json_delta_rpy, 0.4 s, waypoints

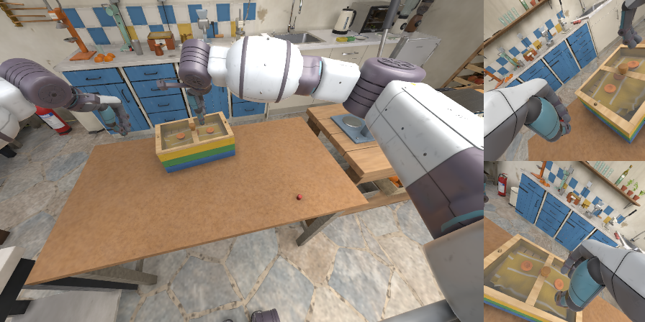R 783 32 221, 0 -1 -100, 100 7 0, 42, tips 22 26 153, 30 89 154, 6 89 154. L 777 322 206, -1 0 -100, -98 18 0, 3, tips 21 -45 153, 29 -62 153, 5 -73 155. Base. Head -12 50. Camera 207 -16 600, 63 -13 -77, -21 -98 0

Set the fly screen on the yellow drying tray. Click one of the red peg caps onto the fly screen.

{"right": {"position": {"x": -57.0, "y": -64.7, "z": -3.9}, "rotation": {"roll": 0.4, "pitch": 0.2, "yaw": 6.5}, "thumb": {"thumb_x": -0.1, "thumb_y": 0.1, "thumb_z": 0.0}, "index": {"index_x": 0.0, "index_y": -0.1, "index_z": 0.0}, "middle": {"middle_x": 0.0, "middle_y": 0.7, "middle_z": -0.7}}, "left": {"position": {"x": 1.6, "y": -10.2, "z": 0.8}, "rotation": {"roll": 0.1, "pitch": 0.0, "yaw": 0.0}, "grip": 0.00, "thumb": {"thumb_x": -3.6, "thumb_y": -14.0, "thumb_z": -5.0}, "index": {"index_x": -0.1, "index_y": 0.1, "index_z": -0.2}, "middle": {"middle_x": 1.1, "middle_y": 13.6, "middle_z": -6.4}}, "base": {"forward": 0.0, "left": 0.2, "turn_left": 0.0}}
